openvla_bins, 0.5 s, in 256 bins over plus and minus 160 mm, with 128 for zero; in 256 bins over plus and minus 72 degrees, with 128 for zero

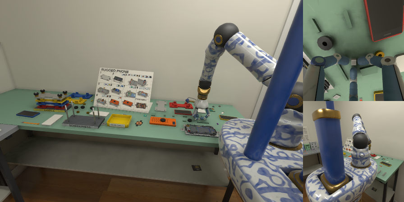R 318 119 1011, -3 91 40, 81 -22 55, 22, tips 0 -19 133, 16 10 132, -17 10 133. Base. Camera 504, 5 -92 -40

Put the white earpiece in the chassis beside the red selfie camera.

128 136 132 128 128 128 40 128 128 128 128 128 128 128 128 128 128 128 128
